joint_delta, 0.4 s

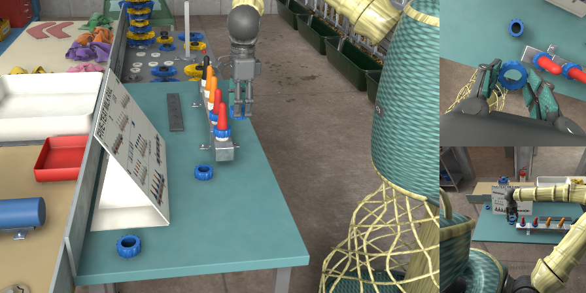R joints 123 37 65 125 -70 -73 70, 566 -57 209, 0 0 -100, 17 -99 0, 54. Torso joints 619. Base. Camera 639 1053 717, -1 -87 -50, -100 1 2

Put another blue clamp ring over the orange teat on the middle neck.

R502624525482503405027494 B500500500
